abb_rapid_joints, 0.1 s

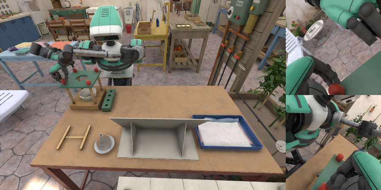R joints 111 95 -71 120 156 -93 -57, 298 -249 262, -14 28 -95, -15 94 30, 0, tips 21 44 80, 17 48 125, 6 44 75, -10 40 66, -22 38 59. L joints 120 -6 -81 64 116 -65 -24, 454 -248 248, 3 -6 -100, 9 99 -6, 16, tips 16 -30 124, 24 -60 125, 7 -62 125, -10 -42 56, -22 -42 51. Torso joints 161. Base. Camera 1163 283 696, -77 -3 -63, -2 100 -3
T_ROB_R: MoveAbsJ [111.1,94.7,-70.9,120.2,156.0,-93.0,-57.1], vmax, fine, tool0;
T_ROB_R: g_MoveTo 0.0;
T_ROB_R: Set_thumb [21.4,44.2,80.4];
T_ROB_R: Set_index [17.4,47.7,124.5];
T_ROB_R: Set_middle [5.8,43.9,74.7];
T_ROB_R: Set_ring [-10.1,40.3,66.0];
T_ROB_R: Set_little [-22.4,38.4,59.5];
T_ROB_L: MoveAbsJ [120.0,-5.7,-81.2,64.3,116.2,-65.0,-24.3], vmax, fine, tool0;
T_ROB_L: g_MoveTo 16.4;
T_ROB_L: Set_thumb [15.6,-30.0,123.9];
T_ROB_L: Set_index [23.5,-60.4,125.3];
T_ROB_L: Set_middle [6.6,-62.4,125.3];
T_ROB_L: Set_ring [-10.0,-42.1,56.0];
T_ROB_L: Set_little [-21.9,-41.8,50.5];
Set_torso [160.7];
Set_base [0.0,0.0,0.0];

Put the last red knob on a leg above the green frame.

T_ROB_R: MoveAbsJ [111.0,94.8,-71.0,120.2,156.0,-92.9,-57.2], vmax, fine, tool0;
T_ROB_R: Set_thumb [21.8,43.5,80.8];
T_ROB_R: Set_index [17.4,48.1,124.3];
T_ROB_R: Set_middle [5.7,43.6,75.4];
T_ROB_R: Set_ring [-10.1,40.1,66.5];
T_ROB_R: Set_little [-22.4,38.4,59.4];
T_ROB_L: MoveAbsJ [120.1,-5.1,-82.7,65.5,117.1,-63.5,-24.4], vmax, fine, tool0;
T_ROB_L: g_MoveTo 1.4;
T_ROB_L: Set_thumb [17.1,-49.9,117.4];
T_ROB_L: Set_index [21.7,-50.7,122.6];
T_ROB_L: Set_middle [5.5,-51.6,120.5];
T_ROB_L: Set_ring [-10.5,-41.5,56.6];
T_ROB_L: Set_little [-21.4,-41.4,50.7];
Set_torso [161.9];
Set_base [-0.1,0.0,0.0];
